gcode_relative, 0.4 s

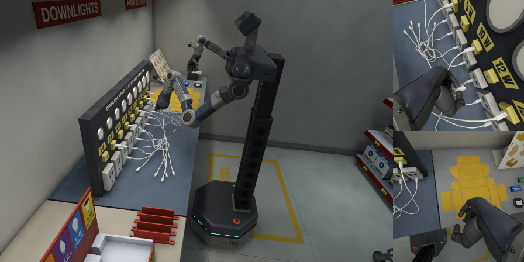R 355 -387 300, -27 51 -82, 69 -48 -53, 10, tips 17 29 107, 18 65 108, 7 43 74, -10 40 66, -22 39 60. L 549 3 176, 43 -48 -76, -3 -85 52, 0, tips 18 -35 106, 19 -56 108, 7 -45 63, -10 -43 56, -22 -42 51. Base. Camera 227 1400 850, 3 -86 -50, -99 -8 8

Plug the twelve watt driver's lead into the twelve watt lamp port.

T2 G91 G1 X29.3 Y-1.4 Z-1.5 A-0.2 B-0.1 C1.9 S0.0
